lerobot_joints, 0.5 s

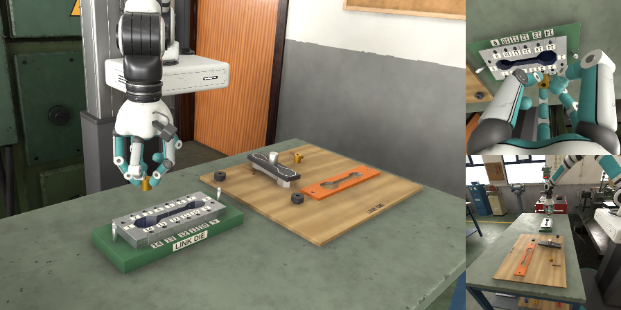R joints 34 35 96 1 49 119, 531 -314 126, 0 1 -100, -89 -45 0, 14, tips 0 -14 146, 26 -8 108, 9 13 147, -9 13 147, -25 -9 108. Torso joints 742. Base. Camera 1150 -684 457, -68 64 -36, 67 74 6
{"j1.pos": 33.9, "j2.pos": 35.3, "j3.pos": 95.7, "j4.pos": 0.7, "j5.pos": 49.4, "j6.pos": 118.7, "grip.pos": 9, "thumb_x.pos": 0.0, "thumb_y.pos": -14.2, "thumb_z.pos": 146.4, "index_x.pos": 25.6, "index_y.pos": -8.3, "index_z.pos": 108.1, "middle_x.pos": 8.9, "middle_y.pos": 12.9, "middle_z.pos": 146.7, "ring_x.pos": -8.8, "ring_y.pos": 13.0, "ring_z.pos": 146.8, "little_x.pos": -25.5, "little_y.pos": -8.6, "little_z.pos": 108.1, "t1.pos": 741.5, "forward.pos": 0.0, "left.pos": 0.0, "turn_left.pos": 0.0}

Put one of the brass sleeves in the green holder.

{"j1.pos": 38.7, "j2.pos": 45.2, "j3.pos": 82.4, "j4.pos": -0.1, "j5.pos": 52.3, "j6.pos": 121.2, "grip.pos": 0, "thumb_x.pos": 0.0, "thumb_y.pos": -7.8, "thumb_z.pos": 143.0, "index_x.pos": 25.6, "index_y.pos": -8.2, "index_z.pos": 108.5, "middle_x.pos": 0.9, "middle_y.pos": 5.6, "middle_z.pos": 141.4, "ring_x.pos": -0.9, "ring_y.pos": 8.4, "ring_z.pos": 142.4, "little_x.pos": -25.5, "little_y.pos": -8.5, "little_z.pos": 108.4, "t1.pos": 741.6, "forward.pos": -0.2, "left.pos": 0.1, "turn_left.pos": 0.0}
